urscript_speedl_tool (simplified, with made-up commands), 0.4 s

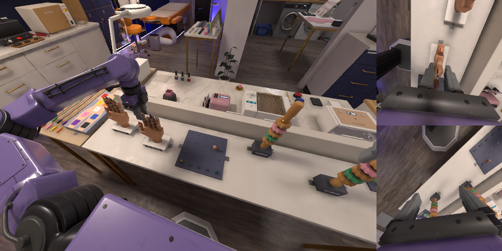R 373 222 75, 0 100 0, -65 0 76, 94. L -205 407 408, 0 100 0, 29 0 96, 27. Base. Camera 617, 0 76 65, 100 0 0

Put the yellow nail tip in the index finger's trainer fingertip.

right: speedl(in_tool([0.000, 0.000, 0.000, 0.00, 0.00, 0.00]), a=5)
right: rq_move(0)
left: speedl(in_tool([-0.028, -0.011, -0.103, 0.00, 0.00, 0.00]), a=5)
left: rq_move(183)
set_base([0.000, 0.000, 0.000])
